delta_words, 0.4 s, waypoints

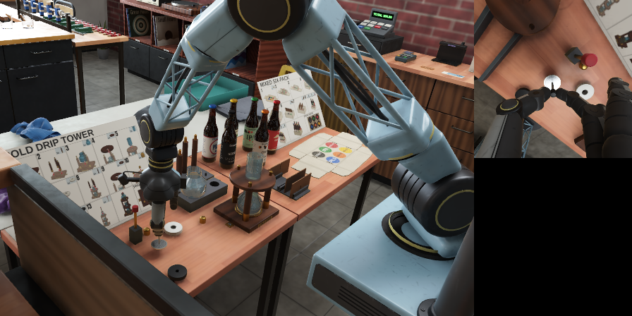R -139 677 880, -1 100 -1, -6 1 100, 7, tips 0 -16 175, 30 108 170, 0 14 178, -30 100 175. Base. Camera 772, 5 46 89, 99 -10 0

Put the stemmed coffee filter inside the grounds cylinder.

R right 30 up 50 away 30 tipaway 0 close 7t500508497i500500500m500485494r500495502 B499500500
